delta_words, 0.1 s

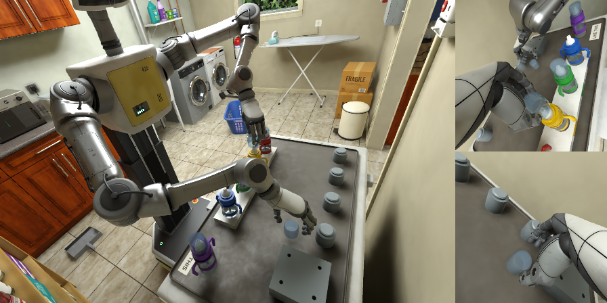R 111 588 380, 0 100 -1, 93 0 -36, 60, tips 12 13 134, 25 89 136, 6 89 135, -11 90 132. L 28 461 690, 0 100 0, -31 0 95, 39, tips 14 -24 134, 25 -79 135, 6 -79 135, -12 -72 132. Base. Camera 658, -10 60 80, 99 16 0

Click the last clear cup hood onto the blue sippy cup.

R left 1 down 4 open 1t500500500i500500500m500500500r500500500 L down 8 close 15t502458483i497528491m500516495
